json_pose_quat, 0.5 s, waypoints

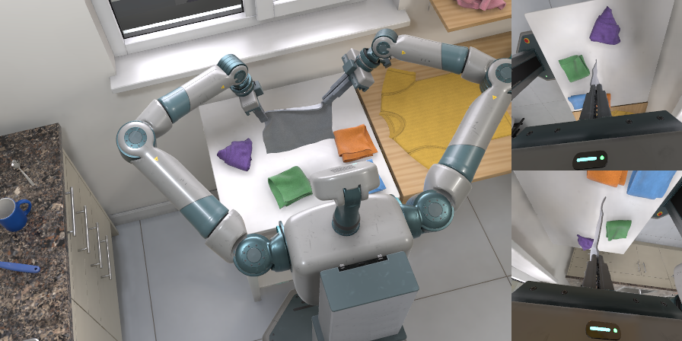R 561 -110 1089, 0 65 -76, -100 -1 0, 3. L 562 104 1073, 0 -27 -96, 100 0 0, 3. Base. Camera -530 254 2536, 52 -5 -85, -22 -97 -8
{"right": {"position": [0.561, -0.110, 1.089], "rotation": [0.244, -0.665, 0.661, 0.246], "gripper": 0.003}, "left": {"position": [0.562, 0.104, 1.073], "rotation": [0.098, 0.701, 0.700, -0.096], "gripper": 0.003}, "base": [0.000, 0.000, 0.000]}

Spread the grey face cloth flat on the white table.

{"right": {"position": [0.557, -0.112, 1.082], "rotation": [0.254, -0.659, 0.661, 0.254], "gripper": 0.004}, "left": {"position": [0.558, 0.106, 1.072], "rotation": [0.089, 0.702, 0.701, -0.088]}}
